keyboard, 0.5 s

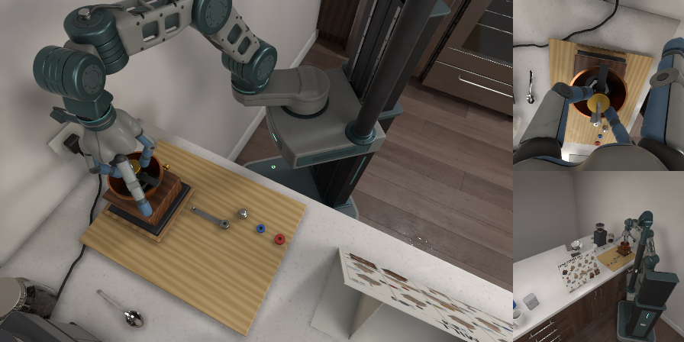R -268 607 363, 0 100 0, 88 0 47, 34, tips 0 -26 158, 124 0 138, 0 27 159, -123 0 139. Base. Camera 1699, 0 87 50, 100 -1 0

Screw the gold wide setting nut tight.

> e47 x17 thumb 0 14 -10 index -9 0 8 middle 0 -24 -17 ring 10 0 8
